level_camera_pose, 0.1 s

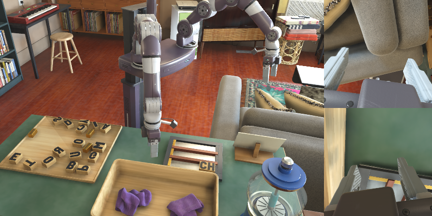R -17 799 923, 1 100 -1, -20 1 98, 64. L 584 637 1326, 12 99 -10, -64 0 -77, 94. Base. Camera 895, 2 54 84, 100 -3 0
R496700481501600499480501598064 L646659582512599490436500423094 B500500500

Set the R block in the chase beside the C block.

R478699483501600500468500595064
